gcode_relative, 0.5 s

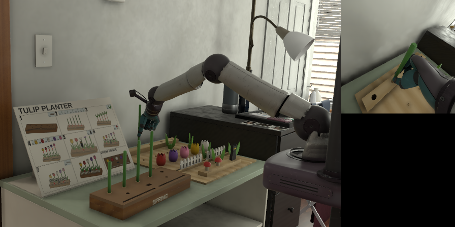R 818 -50 93, 31 18 -93, 50 -86 0, 0, tips 15 36 124, 16 55 126, 7 44 69, -10 40 61, -21 39 55. Base. Camera -331 1245 495, 60 -78 -17, -79 -61 5

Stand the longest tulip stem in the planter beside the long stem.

G91 G1 X0.1 Y0.0 Z7.9
M100 (thumb) 0.6 1.3 -0.2
M100 (middle) 0.1 0.6 -4.4
M100 (ring) 0.2 0.8 -3.6
M100 (little) -1.0 1.6 -3.7
